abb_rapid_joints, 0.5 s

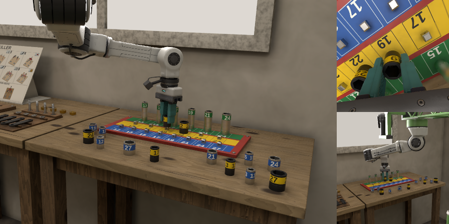R joints -43 75 97 86 -75 -83 -22, 826 -32 43, 0 1 -100, 40 92 0, 28. Torso joints 481. Base. Camera -248 -522 356, 88 40 -24, 42 -91 4
MoveAbsJ [-43.0,75.1,96.8,86.2,-75.3,-82.7,-21.6], vmax, fine, tool0;
g_MoveTo 28.0;
Set_torso [480.7];
Set_base [0.0,0.0,0.0];

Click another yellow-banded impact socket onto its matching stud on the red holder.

MoveAbsJ [-42.8,73.8,97.5,85.1,-74.1,-81.7,-21.2], vmax, fine, tool0;
g_MoveTo 0.5;
